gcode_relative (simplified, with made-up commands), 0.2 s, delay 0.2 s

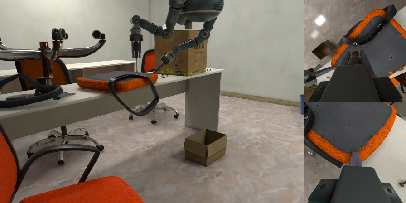R 305 131 832, 46 53 -71, 76 -65 0, 0. L 243 351 964, 0 0 -100, 46 89 0, 30. Camera -1031 1351 1075, 72 -64 -25, -67 -74 -1

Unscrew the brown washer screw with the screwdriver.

T2 G91 G1 X-1.1 Y-0.3 Z-0.6 A-0.1 B-0.1 C-25.4 S0.3
